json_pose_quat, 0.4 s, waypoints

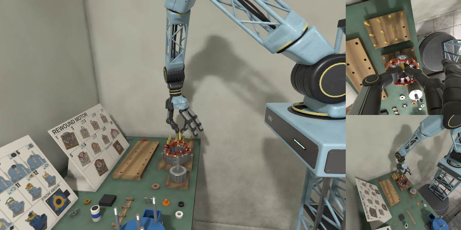R 511 -317 915, -8 2 -100, -92 37 8, 2, tips 0 -14 175, 30 103 173, 0 12 177, -30 97 175. Base. Camera 438 639 1292, 10 -95 -30, -99 -10 -4
{"arm": {"position": [0.511, -0.317, 0.915], "rotation": [0.027, 0.560, -0.828, -0.031], "gripper": 0.002, "thumb": [0.000, -0.014, 0.175], "index": [0.030, 0.103, 0.173], "middle": [0.000, 0.012, 0.177], "ring": [-0.030, 0.097, 0.175]}, "base": [0.000, 0.000, 0.000]}

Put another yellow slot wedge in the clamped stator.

{"arm": {"position": [0.546, -0.235, 0.906], "rotation": [0.022, 0.470, -0.882, -0.037], "gripper": 0.000, "thumb": [0.000, -0.002, 0.170], "index": [0.030, 0.099, 0.175], "middle": [0.000, -0.006, 0.169], "ring": [-0.030, 0.095, 0.176]}}
